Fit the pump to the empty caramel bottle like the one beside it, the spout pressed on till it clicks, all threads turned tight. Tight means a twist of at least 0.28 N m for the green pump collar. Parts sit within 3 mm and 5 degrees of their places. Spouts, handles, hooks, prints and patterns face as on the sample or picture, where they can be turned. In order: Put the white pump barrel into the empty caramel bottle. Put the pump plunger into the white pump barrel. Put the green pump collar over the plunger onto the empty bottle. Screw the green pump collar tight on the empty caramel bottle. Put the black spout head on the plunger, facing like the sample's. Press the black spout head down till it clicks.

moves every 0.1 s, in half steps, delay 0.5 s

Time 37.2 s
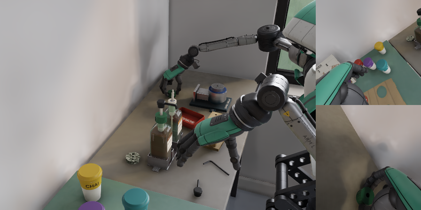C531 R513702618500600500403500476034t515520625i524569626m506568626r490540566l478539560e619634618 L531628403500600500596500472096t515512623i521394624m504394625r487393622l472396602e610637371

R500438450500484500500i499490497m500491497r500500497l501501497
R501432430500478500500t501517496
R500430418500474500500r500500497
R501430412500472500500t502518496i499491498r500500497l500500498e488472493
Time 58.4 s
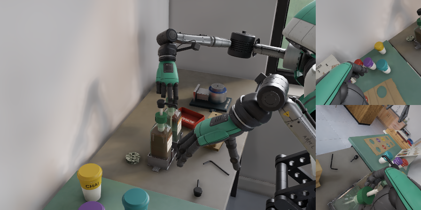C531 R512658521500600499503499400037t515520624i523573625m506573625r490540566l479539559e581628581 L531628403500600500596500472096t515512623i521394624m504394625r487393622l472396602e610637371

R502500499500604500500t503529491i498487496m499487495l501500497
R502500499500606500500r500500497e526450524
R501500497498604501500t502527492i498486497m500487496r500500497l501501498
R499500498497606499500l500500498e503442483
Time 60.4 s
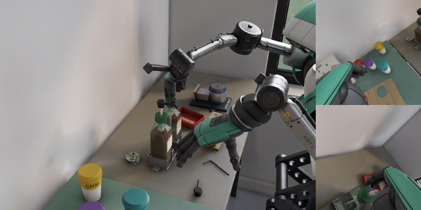C531 R512658521500600500492500600030t515524624i524569625m506569625r490542556l478542551e577613554 L531628403500600500596500472096t515512623i521394624m504394625r487393622l472396602e610637371

R500500500500496500500t501507499i500496499m500496499
R500500500500492500500t500499500i500501500m500501500
R500498500500488500500t500499500m500501500
R501498502499484498500t500499500i499502500m500502500
R501498502500468500500t500498500i500502500m500502500
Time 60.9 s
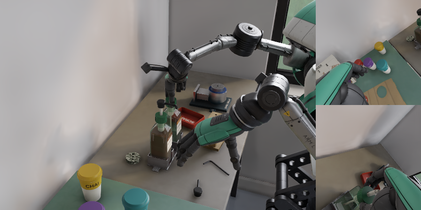C531 R512659521500600500493500600030t515524624i524569625m506569625r490542556l478542551e577613553 L531628403500600500596500472096t515512623i521394624m504394625r487393622l472396602e610637371

R503498501498448501500t500495500i500505500m500505500r500499501l500499501
R503498501498422501500t500496500r500497503l500498504e517480575
R501498502498400501500t500498500m500503500r500498506l500499503
R501498502500388500500l501498504
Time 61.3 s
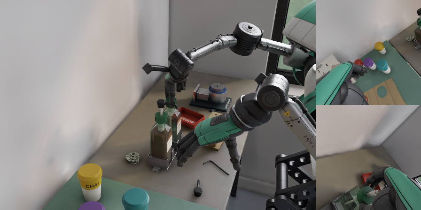C531 R512659521500600500488500599034t515522624i524571626m506571625r490542556l478542551e577612555 L531628403500600500596500472096t515512623i521394624m504394625r487393622l472396602e610637371

R501500502500384500500l501499504e536510603
R500500500497384499500r500500502l501499504
R500500500497384499500r500500502e538528585
R501498502498386501500r500500502l500500502
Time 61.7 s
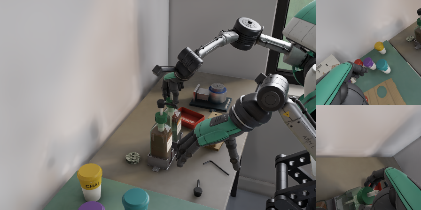C531 R512658521500600499454500589042t515518624i524575626m506575625r490541557l478541552e580610565 L531628403500600500596500472096t515512623i521394624m504394625r487393622l472396602e610637371

R501498502498388501500r500500502
R499500503497392499500r500500502
R497500502497394499500
R497500502497394499500
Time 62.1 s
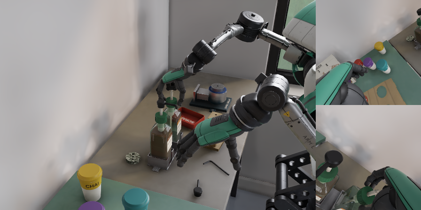C531 R512659521501600500404501527043t515518624i524576626m506576625r490540562l479539558e587611585 L531628403500600500596500472096t515512623i521394624m504394625r487393622l472396602e609638371

R497500499497392499500e469536461
R499500498498400501500
R501498497498414501500
R502502499500442500500
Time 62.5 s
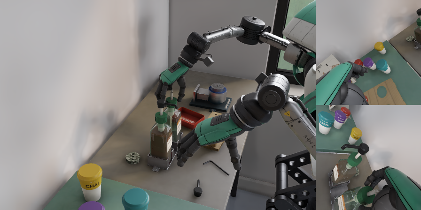C531 R512658521500600500413501450043t515518624i524576626m506576625r490540565l478539559e592620596 L531628403500600500596500472096t515512623i521394624m504394625r487393622l472396602e610637371

R500500500500474500500
hold
hold
Ri500499500m500499500
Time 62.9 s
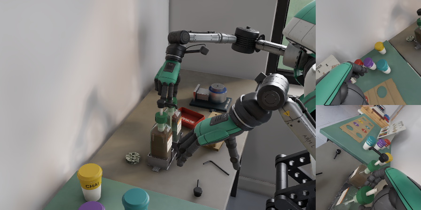C531 R512658522500600499470500405043t515518624i524576626m506576625r490540566l478539560e586627589 L531627403500600500596500472096t515512623i521394624m504394625r487393622l472396602e610637371

R500500500500504500500t500505500i500494500m500495500
R500502500500508500500
R501502502500512500500i500494500m500495500
R501500502500516500500t500504500i500494500m500495500
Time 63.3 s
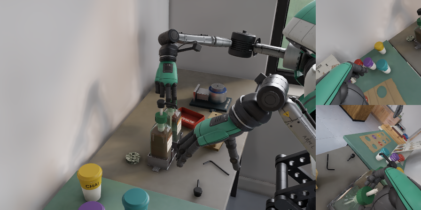C531 R512658521500600499495499400043t515518624i524576626m506576625r490540566l478539560e582629583 L531628403500600500596500472096t515512623i521394624m504394625r487393622l472396602e610637371

R500500500500532500500t500499500i500499500m500495500
R500500500500552500500t501500500i500498500m500499500e522488540
R501500502503578501500t502511498i499494498m500496498r500500499l501500499
R501500502500598500500t503523494i498489497m500492496r500500497l501500497
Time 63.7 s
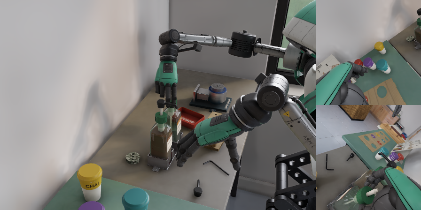C531 R512658521500600499493499400036t515521624i524572626m506572625r490540566l478539560e583629584 L531628403500600500596500472096t515512623i521394624m504394625r487393622l472396602e610637371

R502500499500606500500t503530491i498485496m499487495e532452534
R502500499498606501500i498485496r500500497
R501498497500608500500i498484496r500500497l501500497
R499500498500610500500
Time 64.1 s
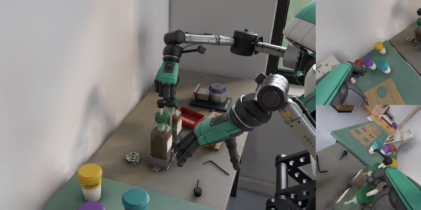C531 R512658521500600499470500404034t514520624i524570626m506569626r490540566l478539560e586628589 L531628403500600500596500472096t515512623i521394624m504394625r487393622l472396602e610637371

R499500498500612500500t505528491r500500497e476450444
R499500498500614500500r500501497l500500498
R497500499500618500500
R497500499502618499500e458482398
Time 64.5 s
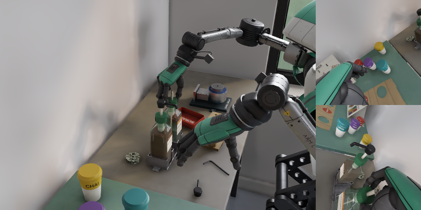C531 R512659522500600500415500447030t514523624i524569625m506568625r490540563l479539557e592619596 L531627403500600500596500472096t515512623i521394624m504394625r487393622l472396602e610637371

R499500498501618497500r500501498l500501499
R501500497501618497500
R502500499502606499500e473516395
R503500498503588498500i497484495r499501499l500501499
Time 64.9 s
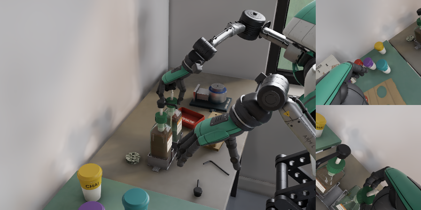C531 R512659522500600499403500523030t513523624i524568626m505568625r490540559l479539554e588610586 L531628403500600500596500472096t515512623i521394624m504394625r487393622l472396602e610637371

R503500498501558497500
R503502498501526497500
Rr500502499l500501499
hold
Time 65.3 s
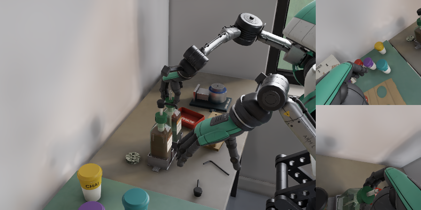C531 R512659521499600499460501592030t514523624i524568626m505568625r490541557l479540552e579610561 L531628403500600500596500472096t515512623i521394624m504394625r487393622l472396602e610637371

hold
Rt504526492i498485495
R500500500500496500500t502513497i499493498m500494498
R500498500500492500500t500499500i500500501m500500501
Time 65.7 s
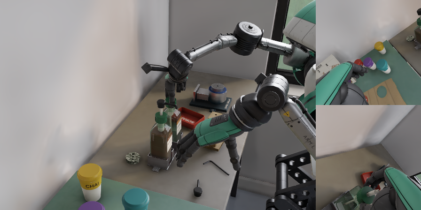C531 R512659521500600500493500600030t514523624i524569626m505568625r490542556l478541552e577612553 L531628403500600500596500472096t515512623i521394624m504394625r487393622l472396602e610637371

R500498500498490501500i500501500m500501500
R500498500498484501500t500499500i500502500m500502500
R501498502500468500500t500499499i500502499m500502499
R503498501500450500500t500497500i500503500m500503500e510480547
R501498502500428500500t500495500i500505500m500506500r500498503l500499501
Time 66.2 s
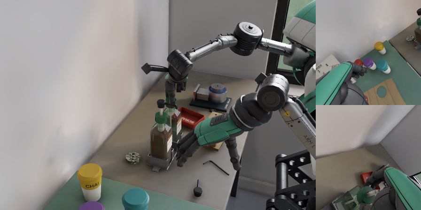C531 R512659521500600500492500600030t514523624i524569626m505568625r490543556l478542551e577612553 L531628403500600500596500472096t515512623i521394624m504394625r487393622l472396602e610637371

R501498502499410498500t501497501m501505500r500499503l501498505
R501498502497402499500m501503500r500498507l500499504e528492592
R501500502498402501500t501501500r500499504l501499506
R502498499498402501500r500497504
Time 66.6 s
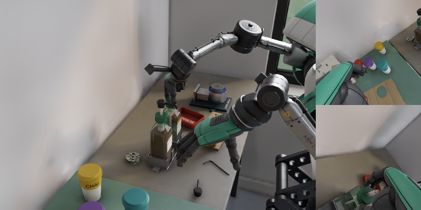C531 R512659521500600500478500598035t514521624i524571626m505571625r490543556l478542551e578611558 L531628403500600500596500472096t515512623i521394624m504394625r487393622l472396602e610637371

R502500499500404500500r500498503l501499504e530522576
R500500500500418500500r500499503l500500502
R498500501498436501500
R498496501498462501500l500500501
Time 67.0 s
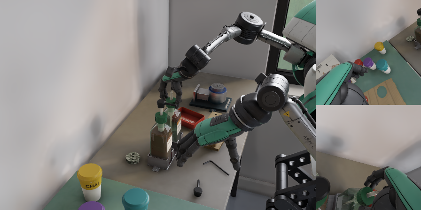C531 R512659521501600500427501569044t515517624i524576626m506576625r490542559l478540554e583608573 L531628403500600500596500472096t515512623i521394624m504394625r487393622l472396602e610637371

R501500502r500501501
hold
hold
R500502500499504498500t500502500i500496499m500497500
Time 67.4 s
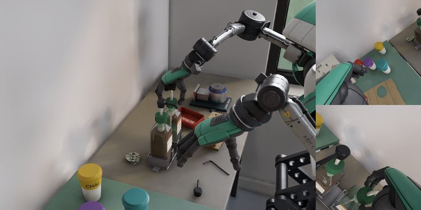C531 R512659521500600501400500510043t515518624i524576626m506576625r490539564l479539559e589611589 L531628403500600500596500472096t515512623i521394624m504394625r487393622l472396602e610638371

R500502500499508498500t500504500i500494499m500495500e499494496
R500500500500512500500t500504500i500494500e499486491
R500498500501518502500t500504500m500495500
R501500502500532500500t500499500i500496500m500495500
